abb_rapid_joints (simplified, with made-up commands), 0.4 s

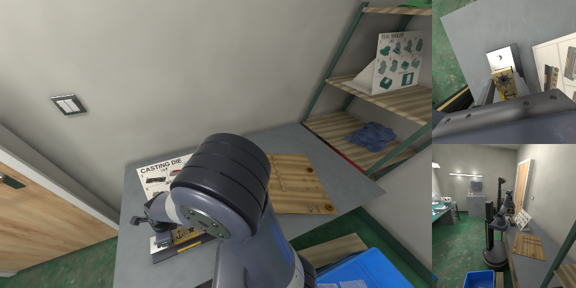R joints -74 34 106 17 36 -58, 129 384 113, -14 12 -98, 87 49 -7, 42. Torso joints 537. Base. Head 9 45. Camera 20 168 765, 70 11 -71, 16 -99 0
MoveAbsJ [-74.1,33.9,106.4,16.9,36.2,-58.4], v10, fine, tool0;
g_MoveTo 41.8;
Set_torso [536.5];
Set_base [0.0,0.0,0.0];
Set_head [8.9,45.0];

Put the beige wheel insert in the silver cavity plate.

MoveAbsJ [-74.0,34.3,106.3,17.1,36.0,-58.5], v10, fine, tool0;
g_MoveTo 31.8;
Set_base [-0.2,0.0,0.0];
